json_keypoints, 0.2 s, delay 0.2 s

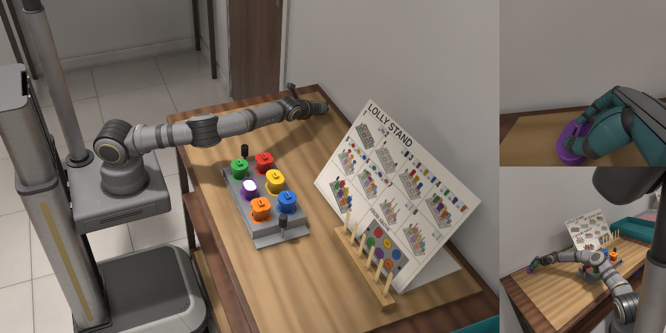R 751 92 34, 30 73 -62, 93 -36 2, 11, tips 14 23 105, 13 56 105, 5 36 62. Base. Camera 47 -1165 1046, 25 70 -67, 94 -34 0
{"arm": {"points": [715.0, 4.7, 107.5, 736.6, 97.8, 33.2, 765.4, 86.5, 33.9], "thumb": [13.9, 22.9, 104.5], "index": [13.1, 56.3, 105.4], "middle": [5.2, 36.5, 62.1]}, "base": [0.0, 0.0, 0.000]}

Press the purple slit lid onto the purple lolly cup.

{"arm": {"points": [666.4, 6.3, 165.3, 693.2, 97.4, 91.2, 711.8, 90.1, 91.7], "thumb": [13.5, 27.0, 103.3], "index": [12.9, 51.1, 104.2], "middle": [5.2, 36.5, 57.8]}, "base": [0.0, 0.2, 0.000]}
